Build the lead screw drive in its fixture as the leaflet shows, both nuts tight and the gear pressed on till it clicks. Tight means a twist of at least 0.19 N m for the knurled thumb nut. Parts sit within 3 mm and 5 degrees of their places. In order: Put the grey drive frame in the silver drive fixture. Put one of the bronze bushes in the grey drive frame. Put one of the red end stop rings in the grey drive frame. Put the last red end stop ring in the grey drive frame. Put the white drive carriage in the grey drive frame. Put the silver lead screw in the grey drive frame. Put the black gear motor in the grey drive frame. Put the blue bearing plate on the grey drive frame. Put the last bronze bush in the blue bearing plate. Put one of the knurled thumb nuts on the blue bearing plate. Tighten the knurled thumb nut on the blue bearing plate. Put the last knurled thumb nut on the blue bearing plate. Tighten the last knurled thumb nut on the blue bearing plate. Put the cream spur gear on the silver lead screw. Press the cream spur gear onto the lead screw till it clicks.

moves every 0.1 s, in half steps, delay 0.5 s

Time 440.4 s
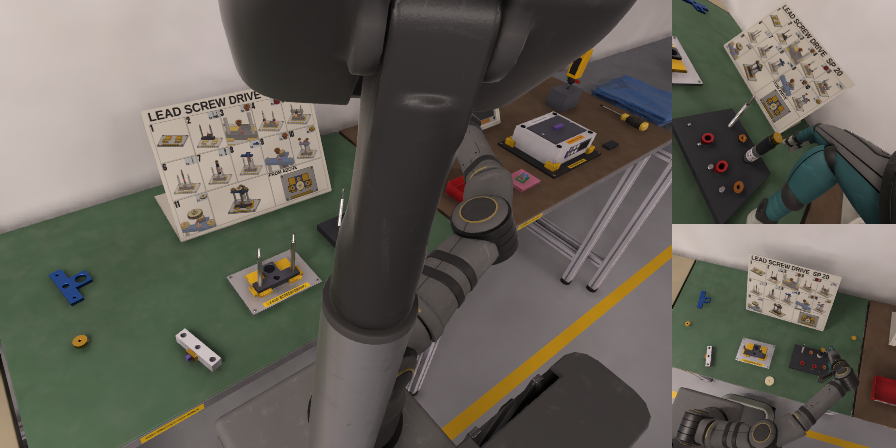C542 R550662475500600500421500562080t512490603i519586605m506590606e566616383

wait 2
R499528498500502500500t500509502i501497500m500496500
R499556498t500514502i501492500m500491500
R500582497502502499500t500516501i500491500m500489500
R500590500t500511500i500493499m500489500
R500594500t500509500i500492499m500489500
R498592501t500511500i500490500m500488500
R498582501t500511500i500489500m500488500
R497568500t500511500i500488500m500488500
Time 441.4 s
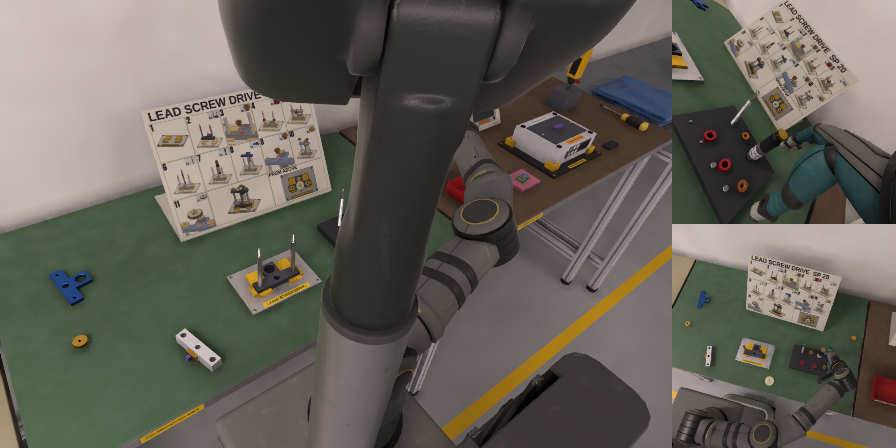C542 R550669475500600500422500562065t513502605i520578606m505581605e568618383

R499544498t500510500i500488500m500487500
R499524498t500502499i500497499m500498499
R500510500t501508498i500495499m500496499
R498504501t500504500i500495500m500495500
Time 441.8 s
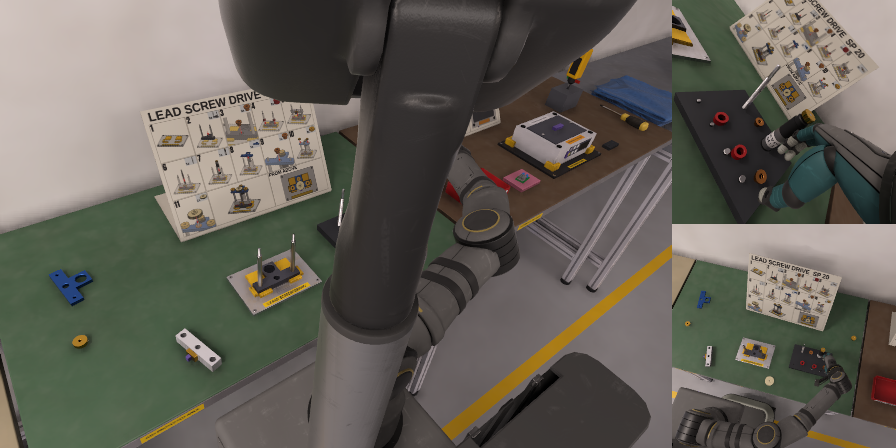C542 R550684475500600500422500562040t512514605i520567606m505567606e569624384

R498502501t500503500i500496500
Rt500502500i500496500m500495500
Rt500503500i500495500m500495500
Rt500503500
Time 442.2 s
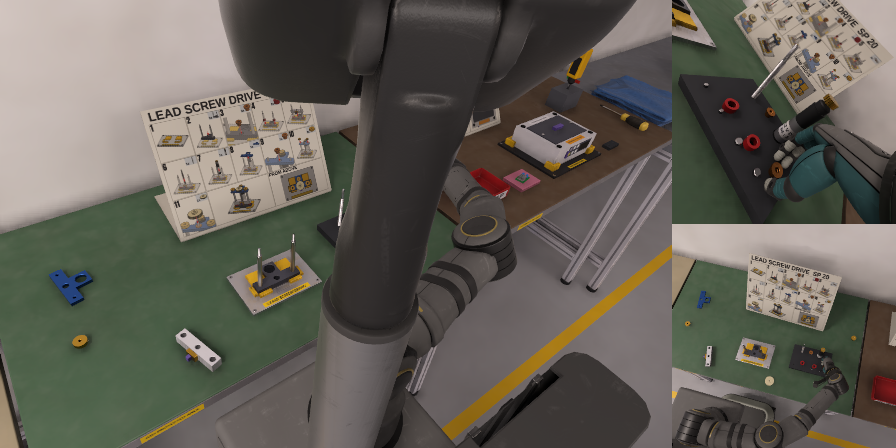C542 R550689474500600500422500562023t513522604i520558605m505559605e570626384

Rt500502499i500500499m500499499
Rt501506498i499499499m500498498
R500490500t501510497i499497499m500496498
R500470500i499496499
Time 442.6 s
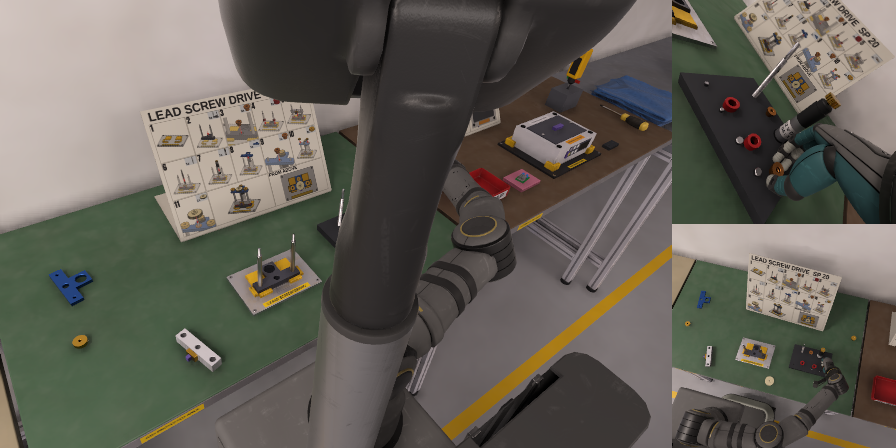C542 R550690475500600501422500562013t513526604i520552605m505552606e569626384

R500442500t500509497i499495498m499495498e501478494
R498412501m499494498e497466492
R498392501
R497380500m500495498
